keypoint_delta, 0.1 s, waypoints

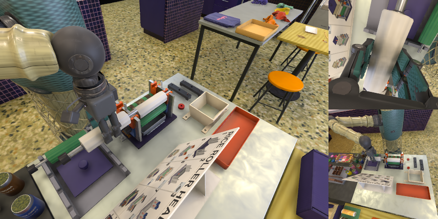R -145 381 274, -1 100 1, -73 -1 68, 45. Base. Camera 1432, 4 73 68, 100 -5 0

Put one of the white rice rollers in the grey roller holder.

R480546441495499504510500491 B500500500
